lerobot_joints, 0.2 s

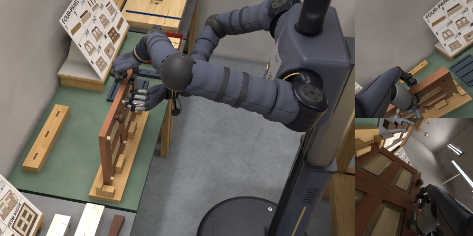R joints 49 33 -88 106 -59 -44 29, 575 0 1082, 100 -3 1, 3 98 18, 11, tips 18 28 106, 18 65 107, 6 43 74, -10 41 66, -21 39 60. L joints 105 4 -115 87 67 -61 89, 585 -69 1102, 0 0 -100, -100 9 0, 14, tips 15 -30 124, 23 -59 126, 6 -60 125, -10 -43 56, -22 -42 51. Torso joints 830. Camera 353 1106 2125, 3 -71 -71, -99 -9 5
{"right_j1.pos": 48.9, "right_j2.pos": 33.2, "right_j3.pos": -88.1, "right_j4.pos": 106.0, "right_j5.pos": -59.3, "right_j6.pos": -44.0, "right_j7.pos": 29.3, "right_grip.pos": 12, "right_thumb_x.pos": 17.7, "right_thumb_y.pos": 28.0, "right_thumb_z.pos": 106.1, "right_index_x.pos": 17.9, "right_index_y.pos": 65.4, "right_index_z.pos": 107.3, "right_middle_x.pos": 6.5, "right_middle_y.pos": 43.5, "right_middle_z.pos": 74.3, "right_ring_x.pos": -9.7, "right_ring_y.pos": 40.6, "right_ring_z.pos": 65.8, "right_little_x.pos": -21.5, "right_little_y.pos": 38.9, "right_little_z.pos": 59.8, "left_j1.pos": 105.0, "left_j2.pos": 4.2, "left_j3.pos": -115.0, "left_j4.pos": 86.8, "left_j5.pos": 66.7, "left_j6.pos": -61.0, "left_j7.pos": 88.8, "left_grip.pos": 14, "left_thumb_x.pos": 15.5, "left_thumb_y.pos": -30.3, "left_thumb_z.pos": 124.0, "left_index_x.pos": 23.2, "left_index_y.pos": -58.8, "left_index_z.pos": 125.9, "left_middle_x.pos": 6.4, "left_middle_y.pos": -59.6, "left_middle_z.pos": 125.2, "left_ring_x.pos": -10.1, "left_ring_y.pos": -43.3, "left_ring_z.pos": 55.7, "left_little_x.pos": -21.8, "left_little_y.pos": -41.6, "left_little_z.pos": 51.2, "t1.pos": 830.0}

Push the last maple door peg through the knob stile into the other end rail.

{"right_j1.pos": 47.7, "right_j2.pos": 33.6, "right_j3.pos": -88.4, "right_j4.pos": 108.3, "right_j5.pos": -59.1, "right_j6.pos": -45.7, "right_j7.pos": 27.3, "right_grip.pos": 14, "right_thumb_x.pos": 17.8, "right_thumb_y.pos": 27.6, "right_thumb_z.pos": 106.1, "right_index_x.pos": 16.7, "right_index_y.pos": 67.9, "right_index_z.pos": 108.0, "right_middle_x.pos": 6.5, "right_middle_y.pos": 43.5, "right_middle_z.pos": 74.5, "right_ring_x.pos": -9.8, "right_ring_y.pos": 40.7, "right_ring_z.pos": 65.6, "right_little_x.pos": -21.3, "right_little_y.pos": 38.8, "right_little_z.pos": 59.8, "left_j1.pos": 105.0, "left_j2.pos": 4.2, "left_j3.pos": -115.0, "left_j4.pos": 86.9, "left_j5.pos": 66.9, "left_j6.pos": -61.1, "left_j7.pos": 88.9, "left_grip.pos": 0, "left_thumb_x.pos": 18.4, "left_thumb_y.pos": -47.7, "left_thumb_z.pos": 118.1, "left_index_x.pos": 21.1, "left_index_y.pos": -46.2, "left_index_z.pos": 121.1, "left_middle_x.pos": 5.5, "left_middle_y.pos": -52.9, "left_middle_z.pos": 122.1, "left_ring_x.pos": -10.2, "left_ring_y.pos": -43.6, "left_ring_z.pos": 55.4, "left_little_x.pos": -21.1, "left_little_y.pos": -40.8, "left_little_z.pos": 52.0, "t1.pos": 829.9}
